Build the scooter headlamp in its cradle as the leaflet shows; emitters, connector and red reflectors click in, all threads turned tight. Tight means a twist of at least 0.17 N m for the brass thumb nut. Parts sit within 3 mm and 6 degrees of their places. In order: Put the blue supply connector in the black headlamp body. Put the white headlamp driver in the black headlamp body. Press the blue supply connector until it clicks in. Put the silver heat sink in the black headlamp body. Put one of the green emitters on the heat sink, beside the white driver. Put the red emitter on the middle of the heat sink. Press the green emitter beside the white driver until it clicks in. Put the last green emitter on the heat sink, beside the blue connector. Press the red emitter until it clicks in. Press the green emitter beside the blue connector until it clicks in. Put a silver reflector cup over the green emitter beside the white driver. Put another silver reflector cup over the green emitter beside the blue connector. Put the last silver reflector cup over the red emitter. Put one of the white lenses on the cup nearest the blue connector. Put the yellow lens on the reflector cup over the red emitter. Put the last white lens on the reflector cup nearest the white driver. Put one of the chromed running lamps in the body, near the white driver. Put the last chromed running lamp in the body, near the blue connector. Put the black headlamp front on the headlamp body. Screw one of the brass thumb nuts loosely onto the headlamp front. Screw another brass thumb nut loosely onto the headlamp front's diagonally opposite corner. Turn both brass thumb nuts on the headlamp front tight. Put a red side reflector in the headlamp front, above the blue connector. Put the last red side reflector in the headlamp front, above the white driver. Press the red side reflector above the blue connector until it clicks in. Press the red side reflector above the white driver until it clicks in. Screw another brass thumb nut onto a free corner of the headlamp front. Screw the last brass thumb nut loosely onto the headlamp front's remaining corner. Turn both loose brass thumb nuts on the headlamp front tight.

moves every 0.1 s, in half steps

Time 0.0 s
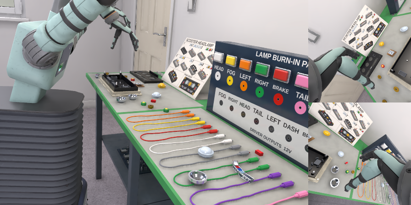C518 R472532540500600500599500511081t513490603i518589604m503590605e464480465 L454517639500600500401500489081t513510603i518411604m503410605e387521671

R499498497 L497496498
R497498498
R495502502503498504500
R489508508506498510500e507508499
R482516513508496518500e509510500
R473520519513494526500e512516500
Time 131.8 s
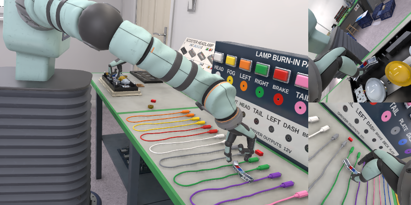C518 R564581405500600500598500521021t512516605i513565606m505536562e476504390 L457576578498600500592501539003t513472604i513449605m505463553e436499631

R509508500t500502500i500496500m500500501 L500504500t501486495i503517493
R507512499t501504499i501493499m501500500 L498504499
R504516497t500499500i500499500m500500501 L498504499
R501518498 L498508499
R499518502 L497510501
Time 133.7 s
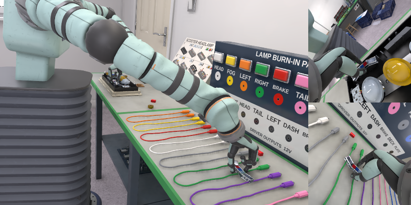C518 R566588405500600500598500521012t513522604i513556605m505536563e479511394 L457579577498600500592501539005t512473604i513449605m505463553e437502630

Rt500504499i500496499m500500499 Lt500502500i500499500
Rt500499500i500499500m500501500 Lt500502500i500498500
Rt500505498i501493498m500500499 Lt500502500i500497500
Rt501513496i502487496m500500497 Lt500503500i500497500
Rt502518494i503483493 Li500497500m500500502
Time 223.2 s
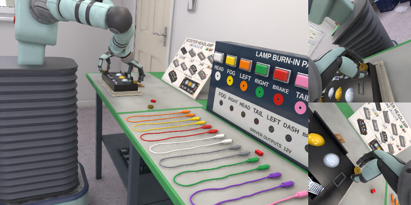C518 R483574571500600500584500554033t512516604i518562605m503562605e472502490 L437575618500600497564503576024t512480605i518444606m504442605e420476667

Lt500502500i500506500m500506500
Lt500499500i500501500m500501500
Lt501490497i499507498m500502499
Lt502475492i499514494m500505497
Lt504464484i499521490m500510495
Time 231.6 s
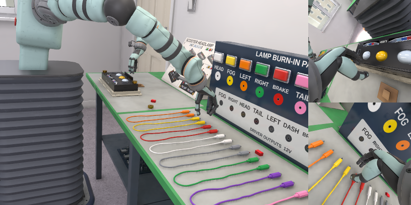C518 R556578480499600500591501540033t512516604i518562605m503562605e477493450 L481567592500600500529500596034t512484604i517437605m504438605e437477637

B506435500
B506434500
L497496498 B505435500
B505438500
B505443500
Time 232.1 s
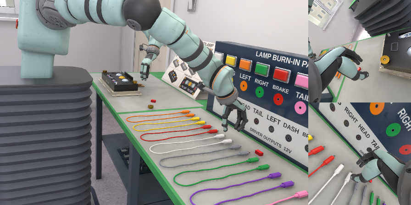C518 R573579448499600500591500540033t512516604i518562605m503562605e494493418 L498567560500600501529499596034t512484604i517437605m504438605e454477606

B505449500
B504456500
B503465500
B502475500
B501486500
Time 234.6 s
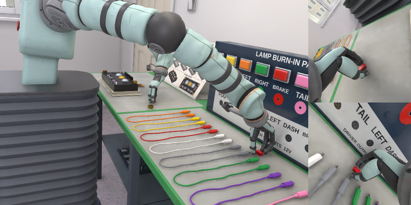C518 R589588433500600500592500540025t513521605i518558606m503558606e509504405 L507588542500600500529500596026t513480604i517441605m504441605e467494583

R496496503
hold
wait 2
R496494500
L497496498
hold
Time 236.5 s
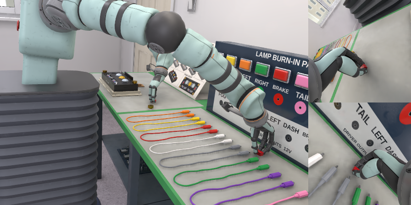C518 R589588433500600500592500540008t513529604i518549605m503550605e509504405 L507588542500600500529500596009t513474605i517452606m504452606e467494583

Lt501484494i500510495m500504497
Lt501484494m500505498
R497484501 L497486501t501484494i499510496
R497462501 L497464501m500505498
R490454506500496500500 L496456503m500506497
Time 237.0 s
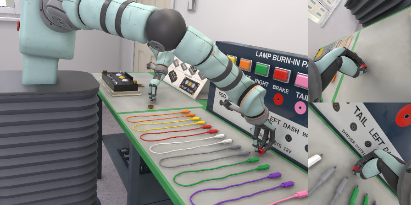C518 R589586433500600500592500540007t513529604i518548605m503550605e509502404 L507586542500600500529500596007t513472604i518452605m503452605e467491583

R481458514500492500500 L494466503498498499500t502485495i499511496
R465466531500484500500 L494476503
R445474549500474500500e492468486 L490482506500496500500
R430480564500466500500 L485484510500492500500
R418482573499460502500 L482482515499488502500
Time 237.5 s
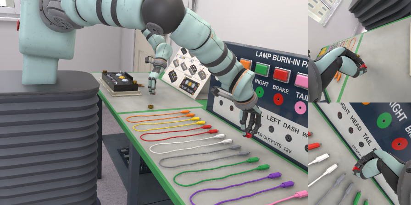C518 R579577443501600500583499556007t513529604i518548605m503550605e506493399 L505579544501600500525500597007t513472604i517452605m503452605e465485587

R410484578501458503500 L475482520499482502500
R409486580502458501500 L467482527500476500500
R409488580502458501500 L459482532500474500500
R411488581500456500500 L458482534500472500500
R411488581499456502500e512498516 L458482534500472500500
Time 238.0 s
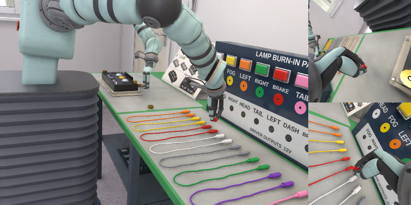C518 R556574464501600500554500584007t513530604i518548605m503550605e504490397 L497574551500600500503500600007t513472604i517452605m503452605e457477598

R409488580501456503500e514500519 L458482534500472500500
R409488580501456503500e518506526 L461482533500470500500
R411486581502456501500 L461482533500470500500
R409488580500456500500 L459482532499472502500
R410488578500458500500 L459482532499472502500
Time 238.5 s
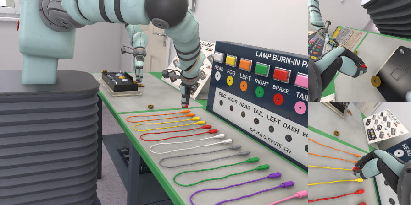C518 R533572486501600500516500599007t513530604i518548605m503550605e509491404 L486570560500600500475500597007t513472604i517452605m503452605e444470608

R413488577502458501500 L463484530500476500500
R413488577501458503500 L469486522500480500500
R413488577499458502500e530510569 L481490514500486500500
R414488576500458500500e528510577 Lt500485494m501505498
R423490567502462501500e522512572 L497498501
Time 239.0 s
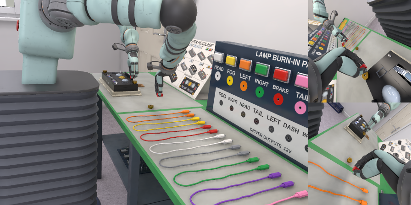C518 R512569505500600499480501598007t513530604i518548605m503550605e517494420 L480568566501600500460501592007t513472604i517452605m503452605e435466613

R438490553502470501500
R458492534500480500500
R481496514
R495496502502498501500
hold
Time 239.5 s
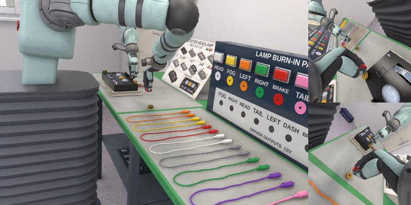C518 R501568516500600500461500592007t513530604i518548605m503550605e519495429 L480568566501600500460500592007t512472603i517453605m504452605e435466613

hold
hold
hold
R499500497
hold
R499500497
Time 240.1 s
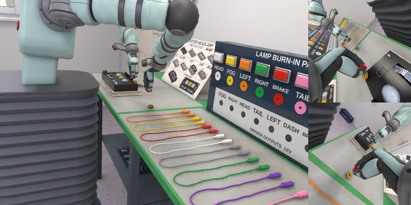C518 R501568516500600500461500592007t513530604i518548605m503550605e519495429 L480568566501600500460500592007t512472603i517453605m504452605e435467613

Lt502485495
hold
hold
B499507500
B498519500
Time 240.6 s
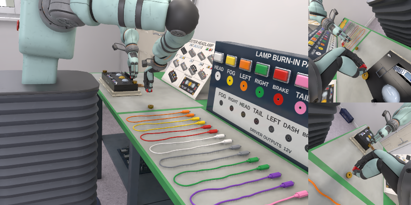C518 R501569516500600500461499592007t513530604i518548605m503550605e518496429 L480568566500600500460500592007t513472604i517453605m504452605e435467614

B496531500
B495542500
B494552499
B493558499
B492561500
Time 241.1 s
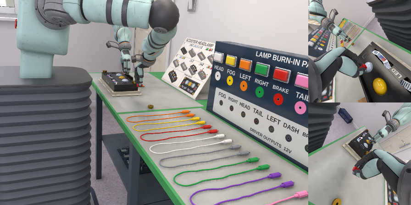C518 R490569535500600500461500592007t513530604i518548605m503550605e506496451 L469568585501600500460500592007t513472604i517453605m504452605e422467635

L499496497 B492561500
B493559500
B494554500
B494545500
B495535500
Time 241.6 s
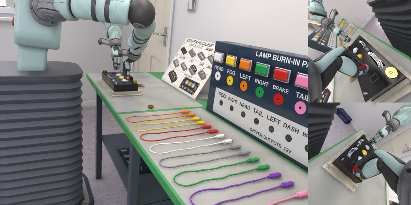C518 R473568565500600500461500592007t513530604i518548605m503550605e490496477 L452568615501600499460501592007t513472604i517453605m504452605e407466661

B497523500
B499510500
R502498492
hold
hold
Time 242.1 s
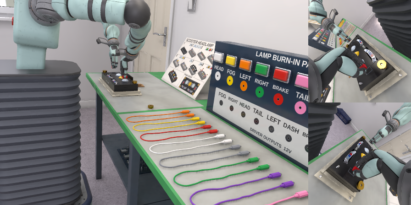C518 R470569568500600500461500592007t513530604i518548605m503550605e487496481 L449568619500600500460500592007t513472604i517453605m504452605e405466666

hold
hold
hold
hold
hold
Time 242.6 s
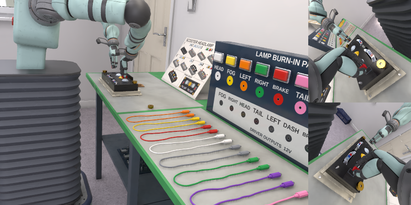C518 R470568569500600500461500592007t513530604i518548605m503550605e487496482 L449568619501600500460501592007t513472604i517453605m504452605e404466666

hold
R497512501500506500500 L501516498500502500500
R498524503500510500500 L501532498
R499522502500508500500 L500528500500502500500
R498514499 L500514500
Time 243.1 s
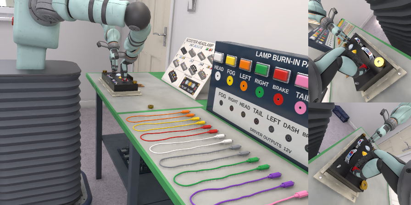C518 R470572569500600500465500594007t513530604i518548605m503550605e487498483 L449572619500600500461500592007t513472604i517453605m504452605e406471666

R497508498 L497508498
R497504498 L497504496t503484495
hold
L498498499
hold
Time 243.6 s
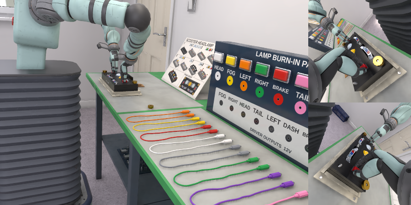C518 R470574570500600500466500594007t512530604i518548605m503550605e487499483 L449575619500600500462500592007t513472604i517452605m504452605e407472667

hold
Lt501492497i500506498m500502499
Lt500500499i500501500m500501500
Lt500501500i500499500m500499500
Lt500501500i500498500m500498500
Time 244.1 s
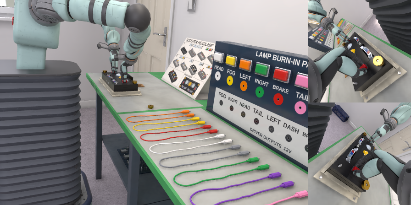C518 R470574570500600500466500594007t512530604i518548605m503550605e487499483 L449575619500600500462500592010t513474604i517451605m504452605e407472667

Lt500502500i500498500m500497500
Lt500502500i500497500m500497500
Lt500504500i500496500m500496500
Lt500502500i500495500m500496500
Lm500496500
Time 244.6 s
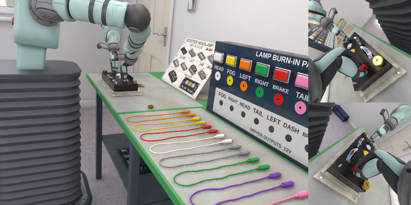C518 R470574570500600500466500594007t512530604i518548605m503550605e487499483 L449575619500600500462500592018t513477604i517446605m504446605e407473667

hold
L498490499
L499476497
L495474504
L488484521
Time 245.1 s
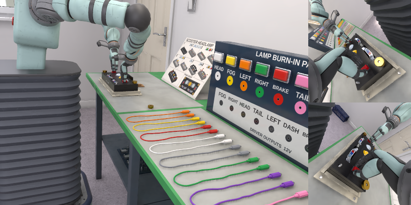C518 R470574569500600500466500594007t512530604i518549605m503550605e487499483 L449571620500600500462500592020t513477604i517445605m504444605e405470666

L488496525
L492504514
L498508503502500501500
L499510497
Rt504516494i499487495 L499514497i501499500
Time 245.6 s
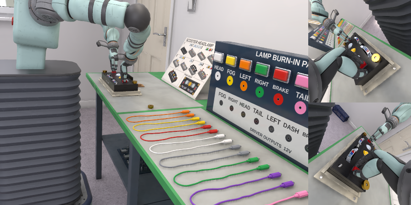C518 R470574569500600500466500594007t512530604i518549605m503551605e487499483 L448572623500600500462500592018t513477604i517446605m504446604e403470668

L498518499m500499501
L497518501m500497502
L498518503i501496502
Li501495502m499495503
hold
Li501494503m499494504
R500498500 Li501493503
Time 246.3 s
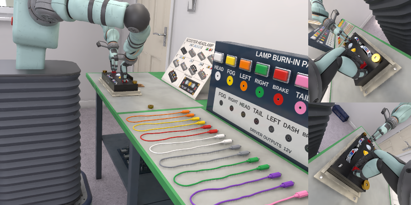C518 R470574569500600500466500594007t512530604i518549606m503551605e487499483 L448573622501600499462501592017t513477604i518447604m504447604e404471668

Lm499493504
L496518503i501492502
Li501491502m499492503
R500498500
Li501491502m499491503
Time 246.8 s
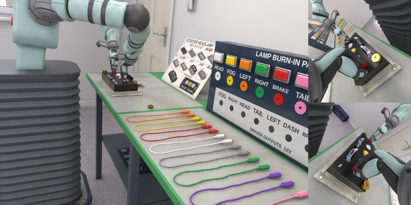C518 R470574570500600500466500594007t513530604i518549606m503550605e487499483 L448572623501600499462501592018t513477604i518447605m503446604e403471668

Li501490502m499491503
Lm499491504
R500498500 Li501490502
Li501490502m500490504
Li501489502
hold
Rt502513496i499489496
Rt501505499i500496499m500498500 Li501489502m499490504
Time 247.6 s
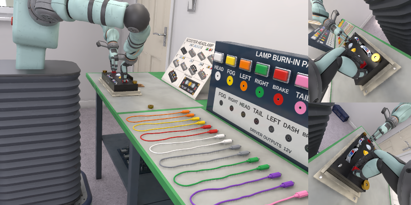C518 R470574570500600500466500594007t513530604i518549606m503550605e487499483 L448572623501600499462501592019t513477604i518446605m504445605e403471668

Rt500499500i500501500m500501500 Li501488502m499489504
Rt500499500i500501500m500502500
Rt500499500i500502500m500502500
Rt500498500i500502500m500503500
Rt500496500i500504500m500504500
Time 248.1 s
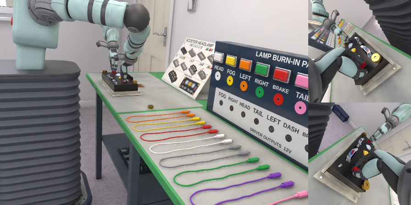C518 R470574570500600500466500594012t513527604i518551606m503553605e487499483 L448572623501600499462501592019t513477604i518445605m503445605e403471668

Rm500503500 Li502488502m500489504
Ri500504500
Li502487503m500488505
L498518499
R498486499 L497508498
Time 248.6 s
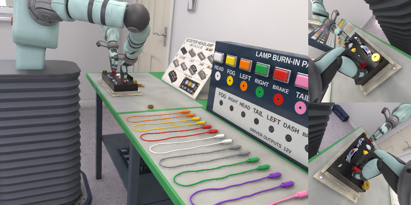C518 R470574570500600500466500594019t513524604i518556606m503555605e487499483 L448572623501600499461501592020t513477604i518445606m504445606e403471668

R498476495t500499500 L497498498m499488504
R504480484 L498488495i501489501
R510490474 L498480495i499503499m499491502
R507500479 L497482496i499509498m500502499
R500506491 Li499510498m500509497
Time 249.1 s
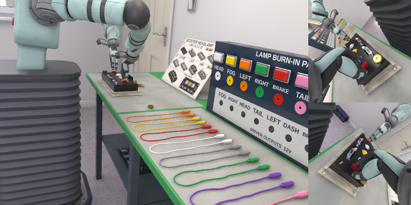C518 R472571566500600500466500594020t512523604i518556606m503555605e487497479 L448569623500600500462500592028t513477604i518438607m503434609e402467667

R498510499 Lm501509496
R497514501 Lm500507497
R498518499
R499520497i500502500
R500520496m501503502 L501498498
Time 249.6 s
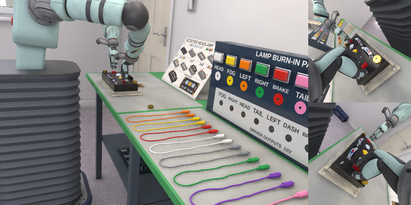C518 R472572566500600501466499594017t512523604i518553604m503553604e487498479 L447569623500600500462500592020t513477604i518444606m503444605e403467667

Ri500504501m501504502
Rm501505502
Ri500505502
Rm500506503
Ri500506502
L503498499
R500518496i500506503m500506503 L504498497
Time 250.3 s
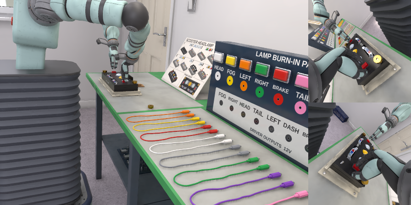C518 R472572566500600502466498594018t512523604i518554604m504554604e486498479 L448569623500600500462500592020t513477604i518444606m503445605e403467667

Ri500507503
Rm499507503
Ri500508502
hold
R499510497t500496500i500513501m499511502 L503496504500496500500t500506500i500495499m500494500
R499488497t500491500i500520501m499518502 L505488507500490500500t500509500i500492499m500491500
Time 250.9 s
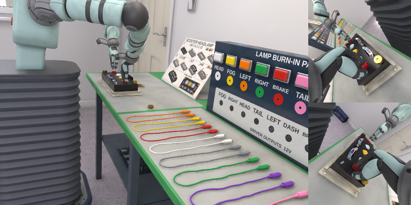C518 R472572566499600501466499594020t512522604i517555605m503556605e486498478 L448569623500600500461500592022t513478604i518443606m503444605e403467667

R503470495497496498500i501521500m500518501 L508486518500474500500i500492500
R510464487498488499500i501507499m500508499 L513494535500448500500
R521478466498472499500i500496499m501497499 L516502545500430500500
R540498440498450499500i500492500m500493499 L518508549500424500500
R556512421500434500500i500494500 L523512549501422498500
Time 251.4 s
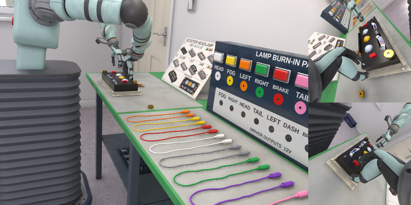C518 R477567558501600499446501584041t512514604i518568605m503568606e485496473 L453569633499600500422500562038t513486604i518435605m503436605e397467670

R562520413502426501500 L526516551501420498500
R565524413500424500500 L525516553500420500500
R564524414498424499500 L525514553501420498500e498536512
R562522413498424499500e501508514 L522514551501422498500e498544512
R561524411498424499500e508510530 L519520552500424500500
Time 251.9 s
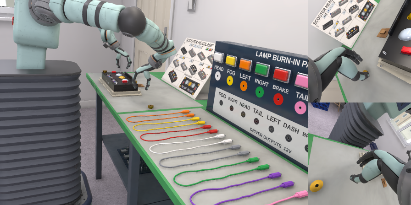C518 R494574535500600502404500529039t512514604i518565605m503565605e484502472 L460573647500600499400500492038t513486604i518435605m503436605e394475674

R559522419496430500500 L516522541502438501500
R548518435497444498500 L511520522503462499500
R532510456497462498500 L504514509501484498500
R512504479497482498500 L501506503501494498500
R501498494 L498500499
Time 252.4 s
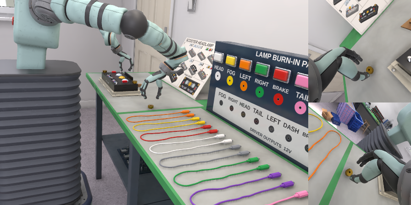C518 R505578520499600500401499486039t512514604i518565605m503565605e485504476 L463578653500600500408500460038t513486604i518435605m503436605e398481673

hold
hold
hold
hold
L497498501
hold
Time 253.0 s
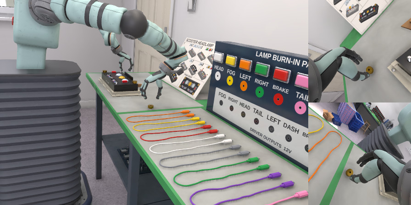C518 R505578520500600500401500486039t512514604i518565605m503565605e485504476 L463578654500600500408500460038t513486604i518435605m503436605e398481673

hold
hold
R498522499 L499520497
R498544499 L499542497500502500500
R498542499 L501540498
R498526499 L500526500
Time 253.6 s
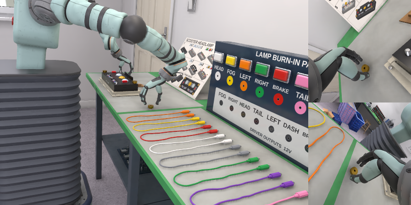C518 R505585520500600500401499486039t512514604i518565605m503565605e485509478 L463585653500600500408500461038t513486604i518435605m503436605e400486673

R497516498 L498516499
R497510498 L497510498
hold
R498500499 L498500499
hold
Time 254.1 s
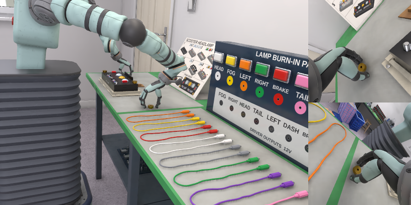C518 R505588520500600500401500486039t512514604i518565605m503565605e485511479 L463588653500600500408500461038t513486604i518435605m503436605e400489673

hold
Rt500502500i500497500m500497500 Lt500497500i500503500m500503500
Rt500508500i500491500m500491500 Lt500492500i500509500m500508500
Rt500511500i500488500m500488500 Lt500488500i500512500m500512500
Rt500511500i500494500m500489500 Lt500496500i500504500m500503500
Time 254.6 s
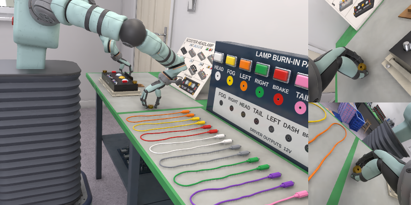C518 R505588520500600500401500486026t512520605i518558606m503558606e484511479 L463588653500600500408500461025t513480604i518442606m503442605e400489673

Rt500504500i500494500m500494500 Lt500495499i499503499m501501499
Rt500500499i500498499m500499499 Lt500490498i499506498m501503499
Rt501506498i500493498m501498498 Lt501483495i499512496m501506498
Rt501514496i499491497m501496498 Lt501487497i500509498m500505499
R498494499t502516495m501495498 L498494499i500509497m500505498
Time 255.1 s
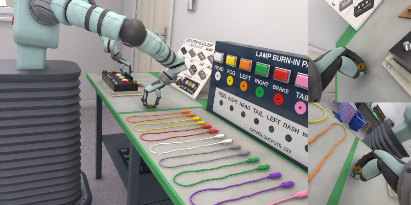C518 R505588520500600500401500486017t513524604i518552605m504554605e485511479 L463588653500600500408500461017t513475604i518446605m504444605e400489673

R497476501t501511497i499495499m500496499 L498476499t501488496
R496458500502498501500i500494498m500495498 L498458499t501487496m500506498e502466497
R490454506502494501500i500493498 L497456496t501486496e499464497
R480460516500486500500 L497466494500498500500i499509498
R455464539500470500500e508476523 L497472489t501485495
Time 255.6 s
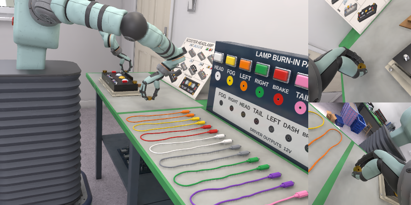C518 R502579522500600500403500477016t513524604i518552605m503554605e485506477 L463580652500600500408500460016t513474604i518447605m503445605e399483673

R430468564500454500500 L495476484500496500500i499509497m500506498
R419470576500444500500t501511497 L492476470500494500500i500510497
R415474578500440500500t501513496i499492497m500494498 L490476456500492500500
R414476576500442500500t501515496i499491497 L490472444500490500500
R414476576500442500500t501516495i499490497m500493498 L488470436500490500500
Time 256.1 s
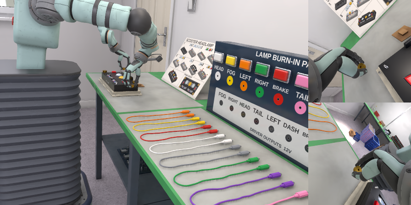C518 R480572544501600500428500431016t513524604i518552605m503554605e488502493 L461573641500600500411500454016t513474604i518447605m503445605e401479671

R414474576501440503500 L489468434500490500500e535488478
R418476573501442503500 L488470439500490500500e541484472
R431480562500454500500 L490476448502490501500e536486477
R448484544500466500500 L492480461501492503500
R471490523502482501500 L495488476
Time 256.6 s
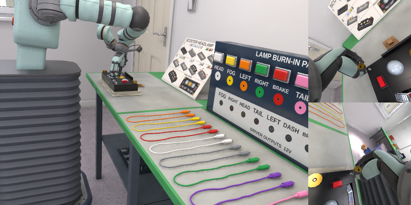C518 R462567561500600500464500407016t513524604i517552605m503554605e486500517 L458567628500600500416500446016t513474604i518447605m503445605e410476665

R490494506502494501500
Rt501513496i500492497m501494497 L499496497
Rt501510497i500494498m501495498
hold
hold
